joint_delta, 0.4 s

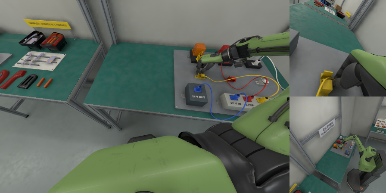R joints -44 118 81 45 83, 478 -427 16, 0 9 -100, 65 76 7, 0, tips 15 40 125, 16 53 126, 6 45 64, -10 42 57. Torso joints 542. Base. Camera 115 -12 470, 48 -9 -87, -18 -98 0

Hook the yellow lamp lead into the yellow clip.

R491496485511474500t500510497i502489496m500499501r500499501 T503 B500500500
